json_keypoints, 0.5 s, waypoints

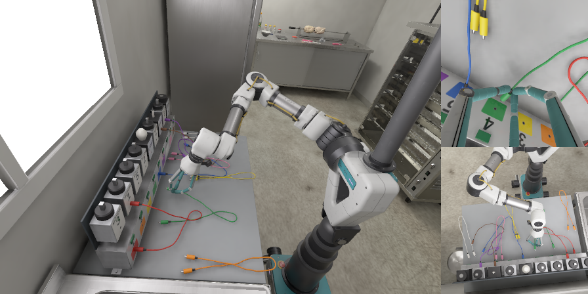R 668 -98 48, 39 2 -92, -3 100 1, 3, tips 0 -15 199, 3 0 199, -5 2 201. Base. Camera 533 520 781, -4 -79 -61, -100 -2 9
{"arm": {"points": [621.2, -100.6, 157.9, 668.5, -109.5, 47.4, 667.9, -86.6, 47.7], "thumb": [0.0, -15.3, 199.0], "index": [2.7, 0.4, 199.5], "middle": [-5.0, 2.4, 200.7]}, "base": [0.0, 0.0, 0.000]}

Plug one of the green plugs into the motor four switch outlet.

{"arm": {"points": [625.7, -100.9, 155.3, 673.9, -111.4, 45.2, 673.2, -85.4, 45.4], "thumb": [0.0, -8.0, 196.7], "index": [-8.7, -4.8, 195.0], "middle": [9.0, -4.7, 194.6]}, "base": [0.1, 0.0, 0.000]}
